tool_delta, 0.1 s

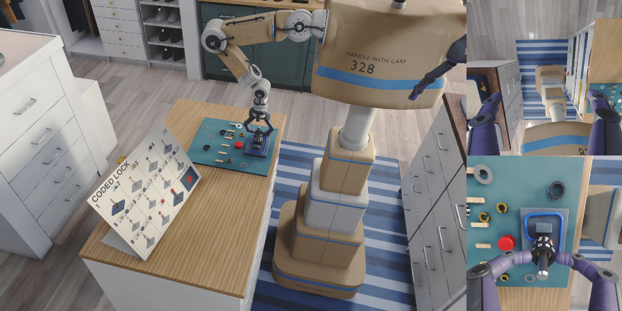R 106 971 1111, 0 100 1, 96 0 -26, 30, tips 0 -25 130, 0 22 130. L 491 446 630, 0 100 -1, -97 0 22, 126, tips 0 75 146, 0 -74 147. Base. Camera 1062, 0 70 71, 100 1 0

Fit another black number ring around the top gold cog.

R500500505500500500485t500501500i500497499 L500500500 B500500500
